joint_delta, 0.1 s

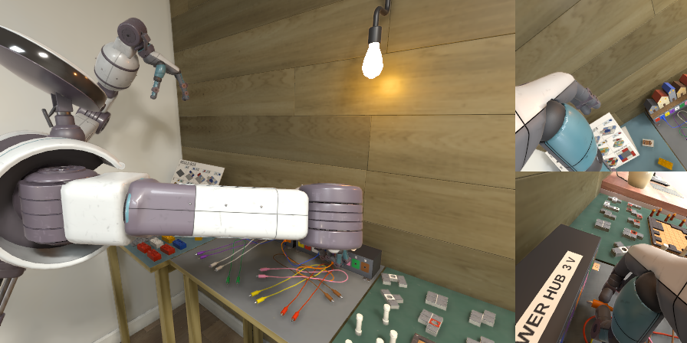R joints 111 50 -106 97 -128 93 -29, 781 -384 30, 28 0 -96, -4 -100 -1, 0, tips 24 44 133, 27 69 135, 9 56 78. L joints 139 54 -55 111 92 -115 55, 544 251 647, 0 0 -100, -100 0 0, 119, tips 21 14 152, 30 -130 154, 6 -130 154. Torso joints 463. Base. Camera -18 -770 570, 71 67 -22, 69 -73 -2

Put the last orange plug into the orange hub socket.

R498490504480504500499501t501506497i501494497m500499500 L500500500500501500501500 B500500500
